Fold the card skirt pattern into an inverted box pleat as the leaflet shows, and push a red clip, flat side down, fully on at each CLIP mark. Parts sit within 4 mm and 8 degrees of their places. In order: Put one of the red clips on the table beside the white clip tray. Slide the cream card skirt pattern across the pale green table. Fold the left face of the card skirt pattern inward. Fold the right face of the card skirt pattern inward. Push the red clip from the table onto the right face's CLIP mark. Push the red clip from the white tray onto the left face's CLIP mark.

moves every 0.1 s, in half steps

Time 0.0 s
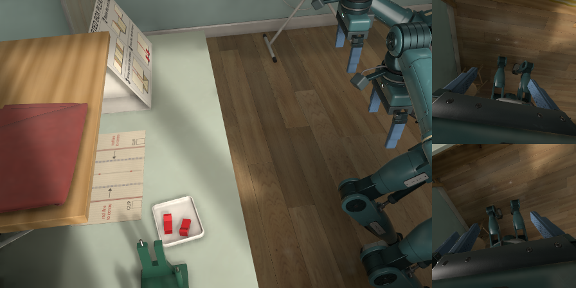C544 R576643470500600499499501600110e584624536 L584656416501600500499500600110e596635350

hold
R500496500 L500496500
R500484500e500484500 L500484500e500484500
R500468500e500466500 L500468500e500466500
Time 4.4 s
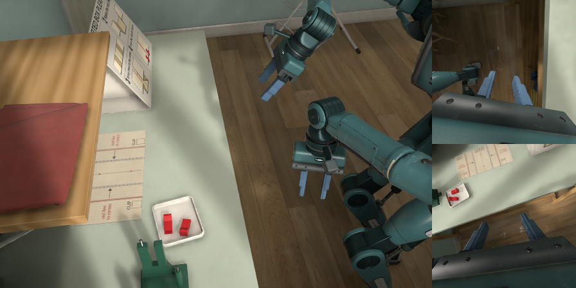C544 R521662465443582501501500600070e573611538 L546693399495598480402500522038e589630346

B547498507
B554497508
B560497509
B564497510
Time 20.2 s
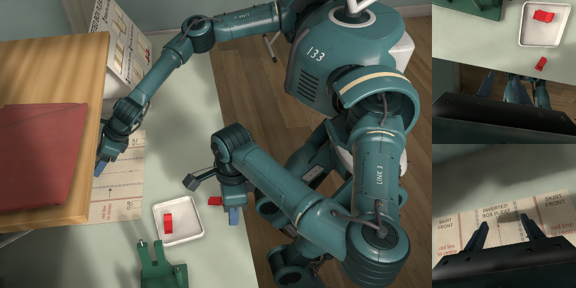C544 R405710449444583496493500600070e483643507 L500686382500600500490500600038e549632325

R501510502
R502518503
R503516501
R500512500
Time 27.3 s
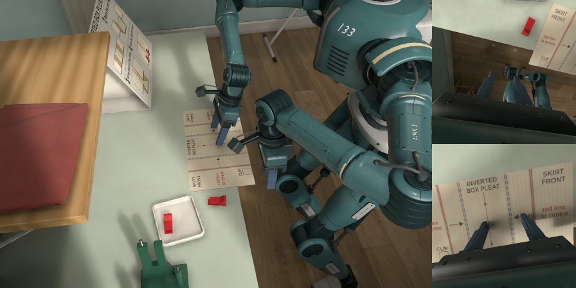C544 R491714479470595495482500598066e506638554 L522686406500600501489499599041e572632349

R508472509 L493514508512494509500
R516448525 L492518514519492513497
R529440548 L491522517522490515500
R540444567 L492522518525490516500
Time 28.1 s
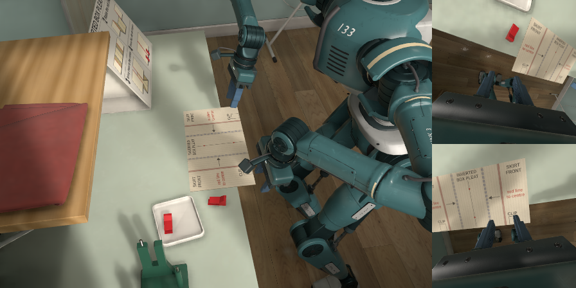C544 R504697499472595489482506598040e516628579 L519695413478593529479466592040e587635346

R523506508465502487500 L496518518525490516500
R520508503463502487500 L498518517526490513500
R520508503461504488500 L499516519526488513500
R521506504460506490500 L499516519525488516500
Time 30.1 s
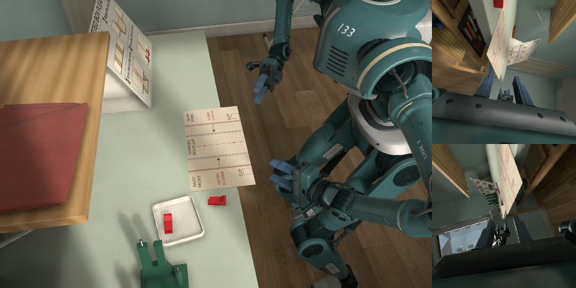C544 R524704511453517413506599516040e562643612 L530705432430515570494401515040e593643347

R514506520476520511500e491534492 L521494513522496511500
R512506516480516509500e491532492 L518496511518496508500
R509504511486510508500e494524494 L513496507515498506500
R505502504493506504500 L506500503
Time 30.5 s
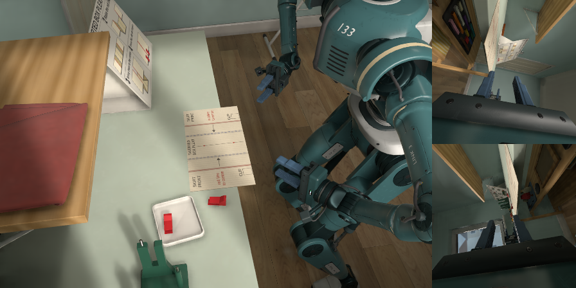C544 R527705514443501418500600501040e560649611 L534703434427501569500400501040e589648348

hold
L500500500
hold
R498502501500500500490 L498502501500500500490
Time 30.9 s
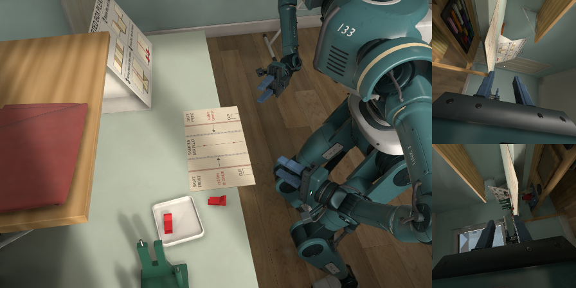C544 R527705514442500418499600500040e560650610 L534704434428500569500400500040e589648348

R492514502 L494516501
R484528500e494520494 L488532500
R475542500501500497500e486528487 L483548498
R466550501 L477556497
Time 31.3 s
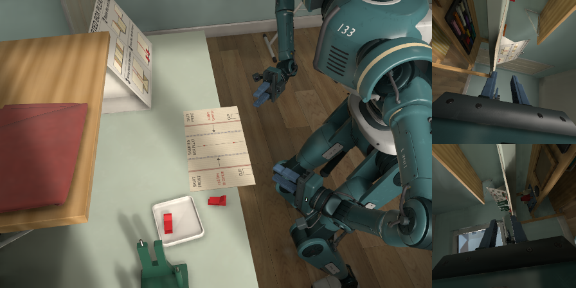C544 R523712514442500418500600500030e558654609 L531711434428500569500400500030e585653349

R456540499 L467548498
R452526497 L460534498498498501500
R455512498 L456516495
R460504498 L458504494
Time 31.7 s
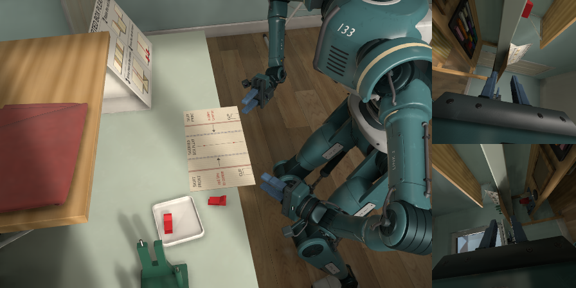C544 R513716514442500419500600500030e553658606 L522718434427500568501400500030e579658352

R463500496 L461500497e479496503
R468500495 L466500496
R474500499 L473500497
R481500499 L481500499
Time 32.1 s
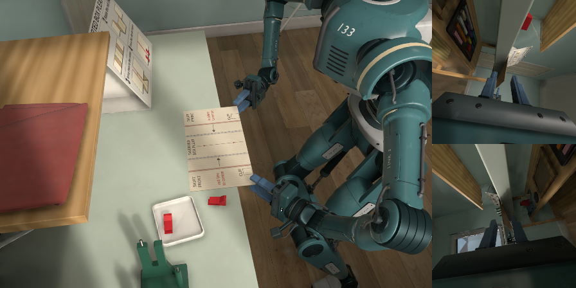C544 R506716514442500419500600500030e551658604 L516717433427500568501400500030e575658353

L490500499
hold
hold
R500500500500500500470 L500500500500500500470
hold
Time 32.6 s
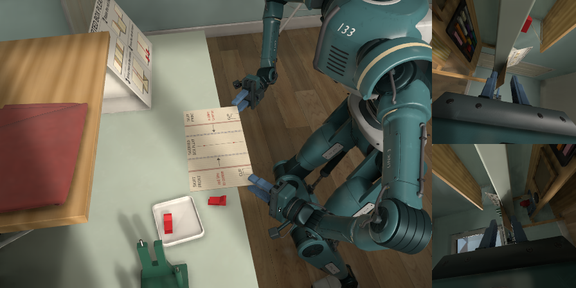C544 R506716513442500419500600500028e551658604 L515718433427500568501400500026e575658353

hold
hold
hold
hold
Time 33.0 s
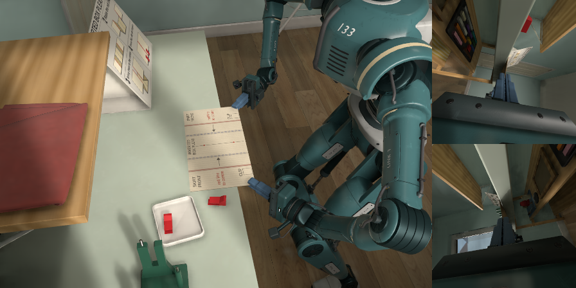C544 R506716513442500419500600500001e551658604 L515717433427500568501400500000e575658353

hold
L501490502490500499500
L501474502475500496500
L501462506473500497500
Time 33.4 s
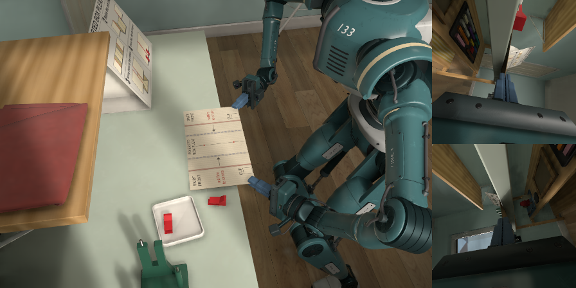C544 R506716513442500419500600500000e551658604 L515715433427507568499400509000e578655351

L500462509478500498500
L500470512493500499500
L499474514510502501500
L498480522519502501500
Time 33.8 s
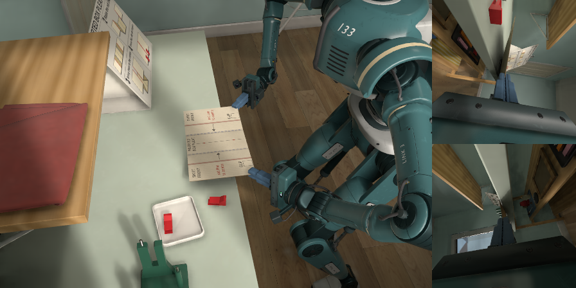C544 R506716514442500419500600500000e551658604 L515708434427511567499401515000e581650349

L498484529522502502500
L498488538520502503500
L497492543514502501500
L496498550509502500500
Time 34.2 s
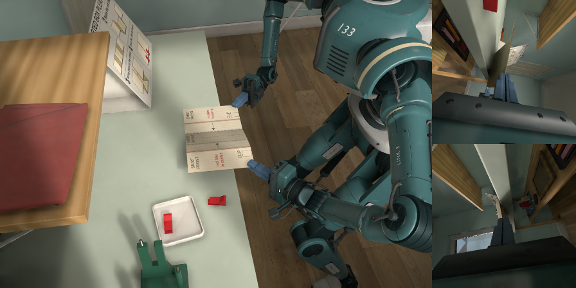C544 R505717516441501419500600501000e551657605 L514704438427500568501400502002e578654350

L495502553
L498508549
R502498487499498498500 L498514545
L498520540
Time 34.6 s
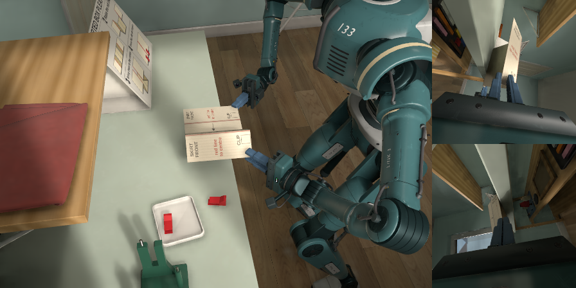C544 R505717515441500419499600501000e551658604 L513704448427498568502400498014e573660354

L498526538e471524518
L498532533
L498536529
L496532521
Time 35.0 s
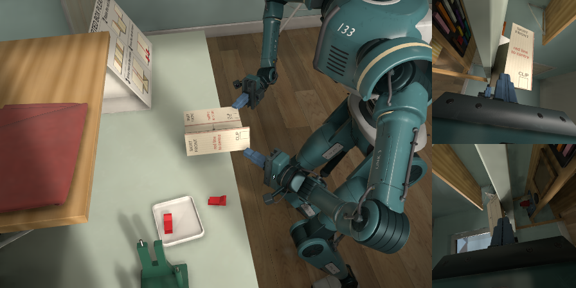C544 R506716513441500419500600500000e551658604 L513710455427499568501400499000e568666358

L499530514
L500520509499500498500
hold
hold
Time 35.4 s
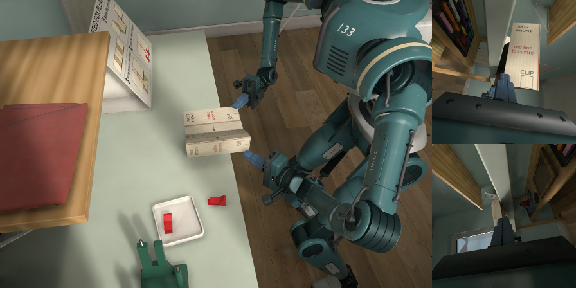C544 R506716513442500419500600500000e551658604 L513714457427500568500400500000e567669360

R500500500 L501500490500500500530
L504502479
L509504467
L511504459
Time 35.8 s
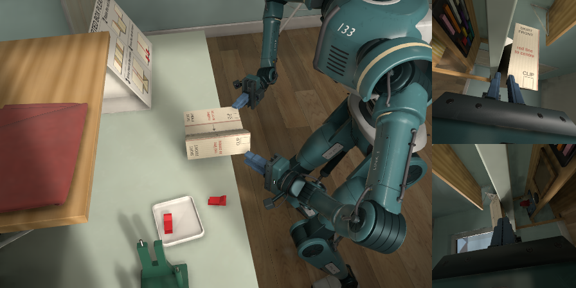C544 R506716513442500419500600500000e551658604 L514714453427500568500400500021e569667358

L513504454
L516504454
L524504457
L532504459
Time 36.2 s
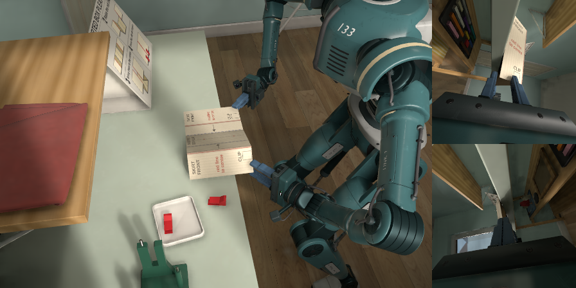C544 R506716513442500419500600500000e551658604 L518715443427500569500400500030e574662354

L538504462
L540504466
L535504473
L524502482
